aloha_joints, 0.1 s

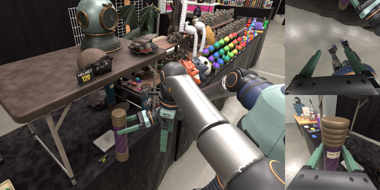R joints 14 44 -29 118 -6 -43 -125, 562 -234 985, 96 11 -25, 11 -99 -3, 58. L joints 110 5 -87 85 109 -97 -125, 391 -36 1116, 0 0 -100, -43 -90 0, 80. Torso joints 377. Camera 501 352 1542, -6 -83 -55, -100 8 0
[1.915, 0.094, -1.515, 1.475, 1.907, -1.688, -2.180, 1.00, 0.242, 0.773, -0.513, 2.052, -0.103, -0.751, -2.186, 0.72, 0.377]

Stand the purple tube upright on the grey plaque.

[1.914, 0.091, -1.516, 1.470, 1.909, -1.690, -2.182, 1.00, 0.315, 0.836, -0.505, 1.936, -0.007, -0.667, -2.188, 0.59, 0.377]
